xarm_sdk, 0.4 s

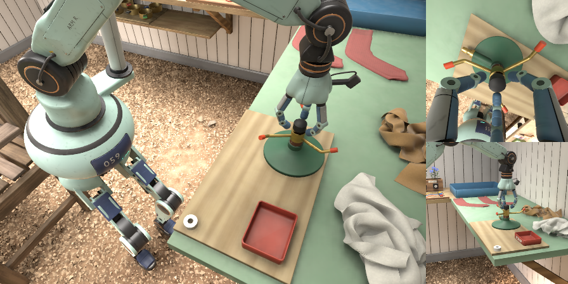R 518 258 945, 0 0 -100, 13 -99 0, 44, tips 0 -30 146, 26 15 146, -26 15 146. Base. Camera 656 -232 1417, -44 51 -74, 80 60 -6
arm.set_servo_cartesian([517.7, 257.9, 944.8, -179.8, 0.2, 7.6])
arm.set_gripper_position(266)
arm.move_thumb(0.0, -30.1, 146.2)
arm.move_index(26.2, 15.3, 146.4)
arm.move_middle(-26.3, 15.1, 146.4)
base.move(0.0, 0.0, 0.0)

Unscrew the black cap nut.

arm.set_servo_cartesian([517.7, 257.8, 944.9, -180.2, 0.0, -43.1])
arm.set_gripper_position(230)
arm.move_thumb(0.0, -29.1, 146.2)
arm.move_index(24.2, 14.3, 146.4)
arm.move_middle(-24.3, 14.1, 146.4)
